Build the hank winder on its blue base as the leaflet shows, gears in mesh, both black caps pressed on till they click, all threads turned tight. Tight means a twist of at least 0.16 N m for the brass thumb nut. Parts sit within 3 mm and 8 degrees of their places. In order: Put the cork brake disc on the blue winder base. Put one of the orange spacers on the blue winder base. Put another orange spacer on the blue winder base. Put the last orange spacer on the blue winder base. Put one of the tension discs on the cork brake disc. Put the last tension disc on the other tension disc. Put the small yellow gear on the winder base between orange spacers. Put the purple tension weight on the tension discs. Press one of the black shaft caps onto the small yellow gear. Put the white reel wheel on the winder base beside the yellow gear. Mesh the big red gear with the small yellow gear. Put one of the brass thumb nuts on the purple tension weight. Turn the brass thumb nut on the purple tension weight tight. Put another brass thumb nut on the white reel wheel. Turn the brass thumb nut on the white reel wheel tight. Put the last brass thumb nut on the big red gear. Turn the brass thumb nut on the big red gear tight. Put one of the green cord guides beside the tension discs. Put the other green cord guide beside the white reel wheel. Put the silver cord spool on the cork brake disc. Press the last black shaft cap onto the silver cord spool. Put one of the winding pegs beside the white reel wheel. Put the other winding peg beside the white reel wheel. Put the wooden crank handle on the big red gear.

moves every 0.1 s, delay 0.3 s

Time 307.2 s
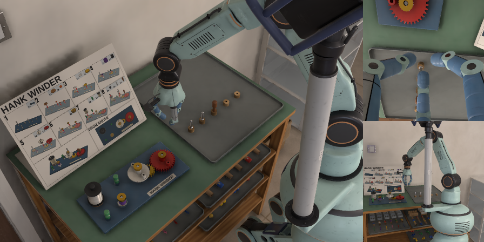C550 R490757473499600499467500595024t500480646i517510646m483510647e559641460

R510525510500501499500
R503514503
hold
hold
hold
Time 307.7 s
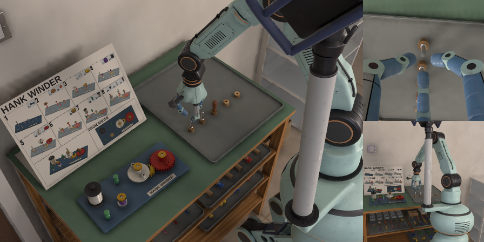C550 R505772487500600500469500595024t500480646i517510646m483510647e559643467

hold
R499504500m501500500
R499508500t500505498i494496497m508496496
R500514500t500502500i499499500m501499500
R500517499t500506498i492495497m508495496
R500515500t500498501i503501501m498501501
